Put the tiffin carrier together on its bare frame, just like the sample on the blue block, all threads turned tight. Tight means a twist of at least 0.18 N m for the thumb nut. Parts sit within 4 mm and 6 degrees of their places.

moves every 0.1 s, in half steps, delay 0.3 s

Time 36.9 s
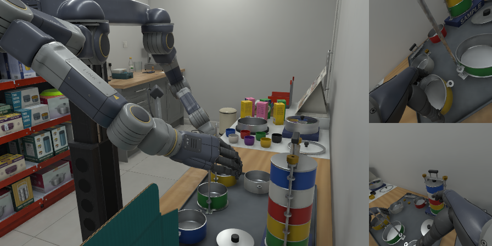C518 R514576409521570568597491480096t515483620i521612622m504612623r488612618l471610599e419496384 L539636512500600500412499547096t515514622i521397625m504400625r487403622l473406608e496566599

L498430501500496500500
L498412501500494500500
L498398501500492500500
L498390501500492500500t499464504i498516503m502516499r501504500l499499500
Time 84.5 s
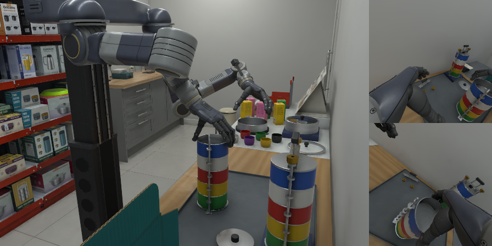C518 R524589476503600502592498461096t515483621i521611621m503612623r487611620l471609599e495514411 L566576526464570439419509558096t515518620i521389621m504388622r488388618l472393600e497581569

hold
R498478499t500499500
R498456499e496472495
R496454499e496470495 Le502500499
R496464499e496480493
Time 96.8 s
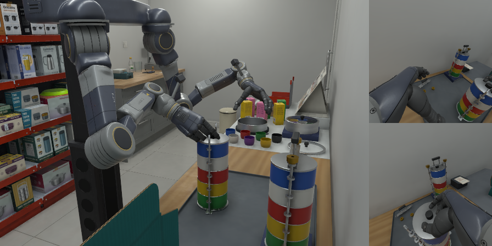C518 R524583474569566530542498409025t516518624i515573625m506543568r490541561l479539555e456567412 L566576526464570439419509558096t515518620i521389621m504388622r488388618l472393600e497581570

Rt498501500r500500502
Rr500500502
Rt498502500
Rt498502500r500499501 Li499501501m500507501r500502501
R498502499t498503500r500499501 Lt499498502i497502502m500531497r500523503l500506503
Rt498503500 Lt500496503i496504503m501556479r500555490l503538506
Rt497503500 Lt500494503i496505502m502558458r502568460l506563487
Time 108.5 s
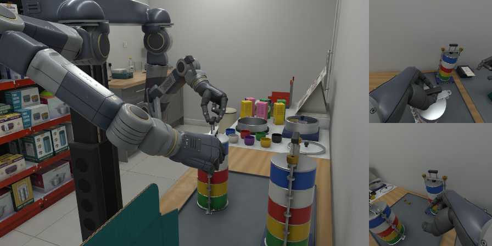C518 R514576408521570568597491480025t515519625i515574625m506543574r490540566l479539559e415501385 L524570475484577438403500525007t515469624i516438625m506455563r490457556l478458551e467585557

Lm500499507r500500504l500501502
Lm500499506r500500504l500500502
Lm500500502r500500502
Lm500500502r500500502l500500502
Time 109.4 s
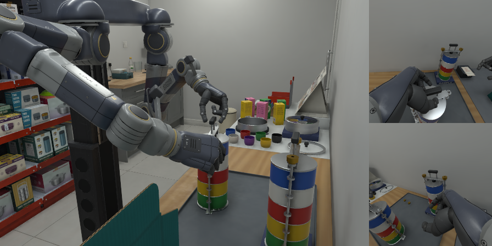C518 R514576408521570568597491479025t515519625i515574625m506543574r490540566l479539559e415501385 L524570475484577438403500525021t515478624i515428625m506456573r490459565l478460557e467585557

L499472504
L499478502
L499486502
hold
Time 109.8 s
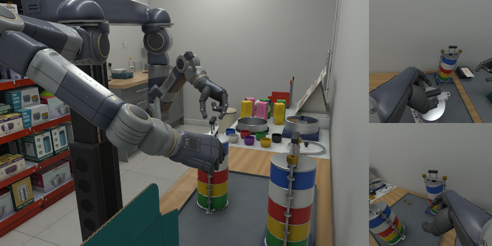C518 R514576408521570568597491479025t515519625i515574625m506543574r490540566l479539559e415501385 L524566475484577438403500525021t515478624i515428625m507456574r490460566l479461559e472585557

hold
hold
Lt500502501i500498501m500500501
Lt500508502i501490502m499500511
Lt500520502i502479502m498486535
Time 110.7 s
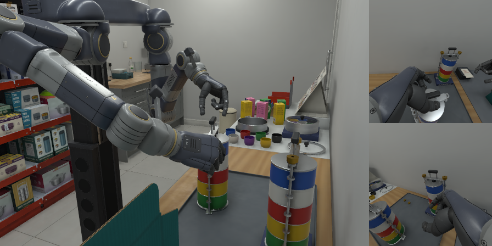C518 R514576408521570568597491480025t515519625i515574625m506543574r490540566l479539559e415501385 L524564475484577438403500525043t515491626i516412628m505453597r490460566l478461559e478585556

Lm502486499
hold
hold
hold
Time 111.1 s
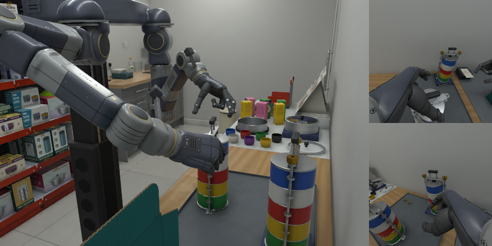C518 R514576408521570568597491479025t515519625i515574625m506543574r490540566l479539559e415501385 L524564475484577438403500525096t515512623i524394624m506398626r490460566l478461559e478585556

L514478506508498500500t500487501i500508501m500509500
L532464510516496500500t500483501i500512501m500513500e640482483
L562494516518496499500t500485501i500514501m500513500e604480492
R501500504 L589536523519494501500t500487500i500512500m500513500
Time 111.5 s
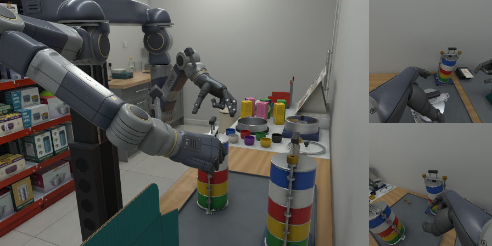C518 R514576408521570568597491480025t515519625i515574625m506543574r490540566l479539559e415501385 L524564475484577439403500525096t515512623i524394624m507394625r490460566l478461559e478585556

L596554526519494501500t500486500i500512500m500512500
L595556528520494499500t500486500i500511500m500512500
L597556528520494497500t500495500i500511500m500512500
L598558525518494497500t500497500i500505500m500505500
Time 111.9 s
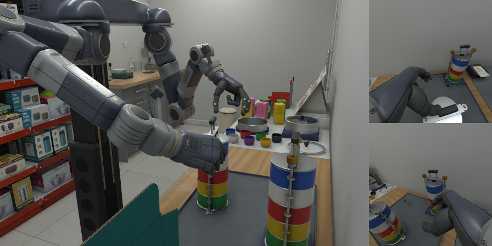C518 R515576408521570568598491480025t515519625i515574625m506543574r490540566l479539559e415501385 L540566479486585450402496521067t515493624i524411626m506410625r490460566l478461559e498582555

L600558525518494499500t500498500i500505500m500505500
L598558525520494499500i500503500m500503500
L598560525520494497500t500499500i500502500m500502500e543480505
L594564524520494497500t501493499i500505499m500504499r500500498l501500499e543478505
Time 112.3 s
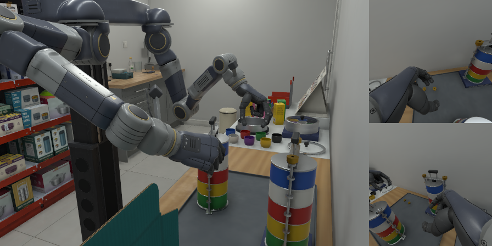C518 R514576408521570568597491479025t515519625i515574625m506543574r490540566l479539559e414501385 L562579485488592463401494516046t515484624i524422626m506422625r490460566l478461559e503581556

L583574523520494497500t500498500i500502500m500501500r501500500l501500500
L569586517520494497500t500493499i500504499m500503499r500500499l501500499
L548600510522492496500t500503501i500498501m500499501r500500501l500500501
L530610504522492496500i500498500
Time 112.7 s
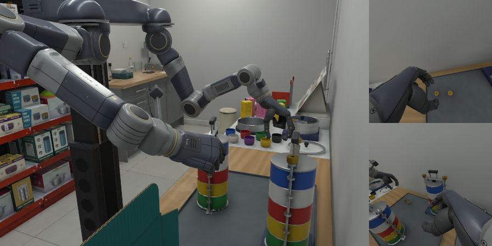C518 R514576408521570568597491479025t515519625i515574625m506543574r490540566l479539559e414501385 L584594491490597477401492511038t515479624i524427625m506426625r490460565l479461559e512577557

L513608501519494495500
L500600500515496496500
L494580500512498497500
L496554499505498496500
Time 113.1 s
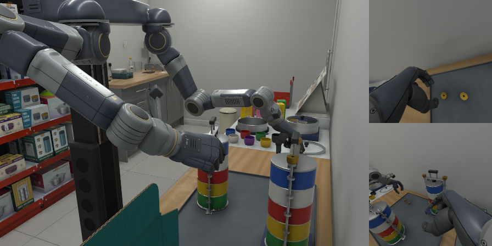C518 R514576408521570568597491479025t515519625i515574625m506543574r490540566l479539559e414501385 L594617494491599493400491504039t515480625i524426625m506426625r490460566l479461559e516574554

L498526501
L498508501
L499500502500500500500
hold
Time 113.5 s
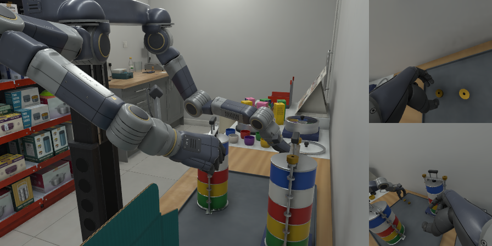C518 R514576408521570568597491479025t515519625i515574625m506543574r490540566l479539559e414501385 L594632494493600500400493502040t515481625i524425625m506426626r490460566l479461559e515575551

L499498502
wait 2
L499518502
L499536502e507496496
L498536501e507496496
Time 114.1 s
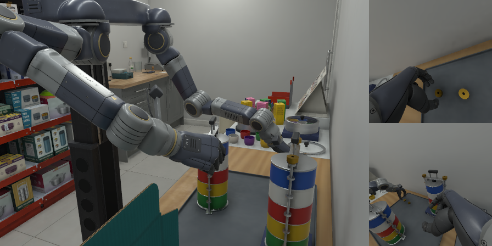C518 R514576408521570568597491480025t515519625i515574625m506543574r490540566l479539559e414501385 L594633494493600500400493502040t515481625i524425625m506426626r490460566l479461559e515575551

L499526502e505498495
L499520502e505498495
L499516502
L499508502
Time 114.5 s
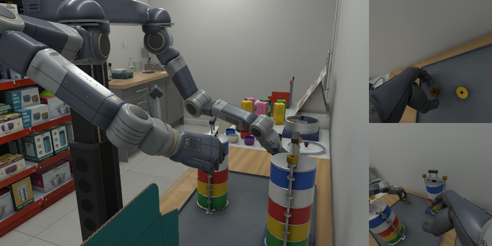C518 R514576408521570568597491479025t515519625i515574625m506543574r490540566l479539559e414501385 L594639494493600500400493502040t515481625i524425625m506426626r490460566l479461559e516575550

L499502502t500494500i500504500m500505500
Lt500488500i500512500m500512500
Lt500491500
Lt500494500i500505500m500506500
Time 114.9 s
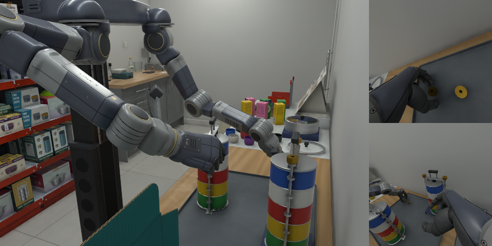C518 R514576408521570568597491479025t515519625i515574625m506543574r490540566l479539559e414501385 L594642494493600500400493502040t515481625i524425625m506426626r490460566l479461559e516574550

Lt500498499m500501499
Lt500492497i499502499m500503498r500500499l500500499
Lt501487496i499506498m500506497r500500497l500500497
Lt501484495i499507498m499508497l501500497
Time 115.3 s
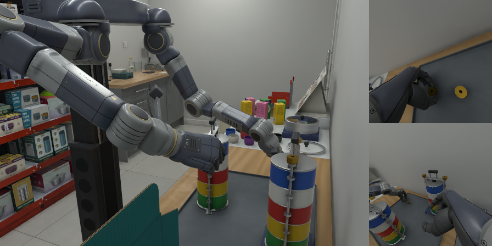C518 R514576408521570568597491479025t515519625i515574625m506543574r490540566l479539559e414501385 L594642494493600500400493502021t515472625i524436625m506436626r490460566l479461559e516574550

Lt501484495i499508498m499510496r500500497
Lt500487496i499506498m499509497r500500497l501499498
Lt500490498i499505499m500507498l500500498
Lt500490497r500500497l500500498
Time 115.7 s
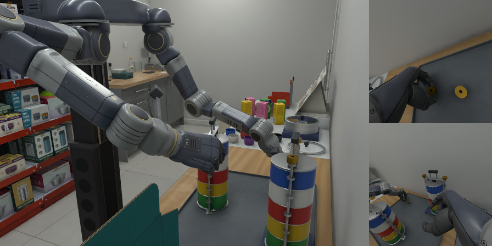C518 R514576408521570568597491479025t515519625i515574625m506543574r490540566l479539559e414501385 L594643494493600500400493502017t516468624i523437625m506436625r490460563l479461557e516574550

Lt500490497i500504499m500506498r500500497l500500498
L499494502t500491498i500503499m500505498l500499498
L499476502t500492498r500499497l500499498
L496456501l500499498
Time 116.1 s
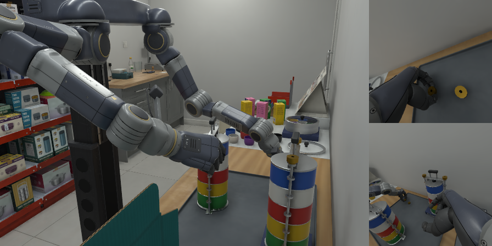C518 R514576408521570568597491479025t515519625i515574625m506543574r490540566l479539559e414501385 L594642494493600500400493502018t516469624i523437625m506436625r490460560l479460554e516574550

L491438498t500493498i499502499
L481426493r499499499l500499499
L460422482500498500500
L438424471t500490497i500504499r500499499
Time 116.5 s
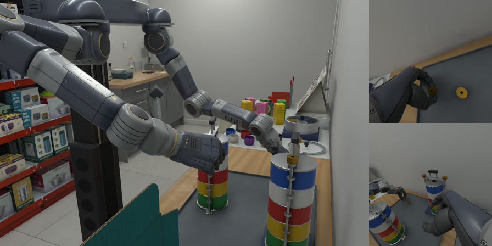C518 R514576408521570568597491480025t515519625i515574625m506543574r490540566l479539559e414501385 L594636493493600500400493502018t516469624i524437625m506436625r490459557l478459552e515575551

L427424466t500487496i500505499m500507497r500498499
L427424466t500486496i500506499
L427424468501498502500t500486496m500509497e506496486
L426424472e510494485
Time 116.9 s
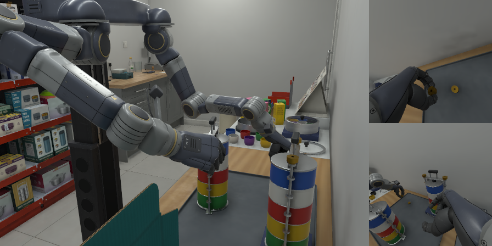C518 R514576409521570568597491480025t515519625i515574625m506543574r490540566l479539559e414501385 L584619488494600500400494501018t516469624i523437625m506436625r490458556l478458551e513576551

L424424481t500487496e508494483
L423422492500498500500e507494481
L421422501t500489497i499505499m499508497
L425426508t500490497i499504499m500507497
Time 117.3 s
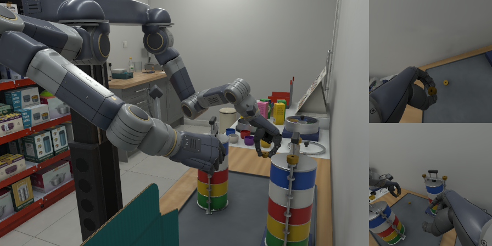C518 R514576408521570568597491480025t515519625i515574625m506543574r490540566l479539559e414501385 L568602481493600499400493500017t515469624i524437625m506436625r490457556l478458551e512577549

L449448510502500501500
L474474509
L485484506t500491498
L486484508i499503499m499506498
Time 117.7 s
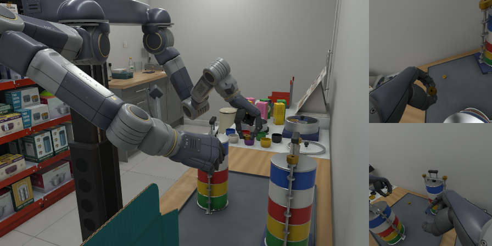C518 R514576408521570568597491480025t515519625i515574625m506543574r490540566l479539559e414501385 L552585481494600499400494499018t515469624i524437625m506436625r490457556l478458551e513576545

L485482506498500501500
L484476496496500499500t500492498i499502499m499505498e466512468
L484480500t500494498m500504498e425526446
L481490514502500501500e421524453
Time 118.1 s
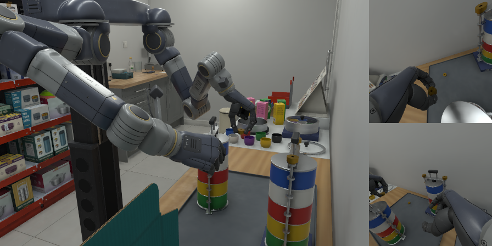C518 R514576408521570568597491480025t515519625i515574625m506543574r490540566l479539559e415501385 L548582482493600500400493499018t515470624i524438625m506436625r490457556l478458551e513575544

L484490517t500492498m500505498e441512466
L485486512502498499500t500491498i500503499e454504469
L480480512t500490498m500506498e446502461
L475474513e435498451
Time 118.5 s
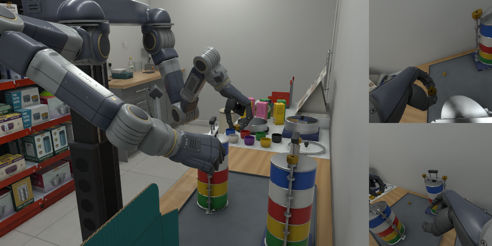C518 R514576408521570568597491479025t515519625i515574625m506543574r490540566l479539559e414501385 L544578483493600499400493499018t515470624i523437625m506436625r490457556l478458551e501579535

L471472514e433492452
L469470515e438488457
L469472515e445486459
L461476517500498500500e442486468
